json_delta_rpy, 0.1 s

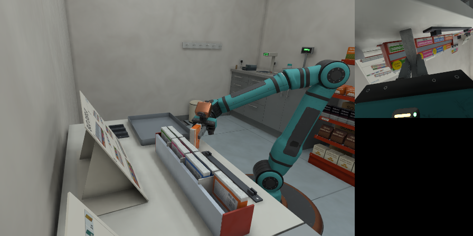R 452 -200 66, 90 31 -31, -33 94 0, 16. Base. Camera 1144 365 455, -67 -67 -33, -72 70 3

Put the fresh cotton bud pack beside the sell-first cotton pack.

{"arm": {"position": {"x": 1.2, "y": -0.1, "z": 3.7}, "rotation": {"roll": -1.0, "pitch": 2.3, "yaw": 0.0}, "grip": 0.13}}
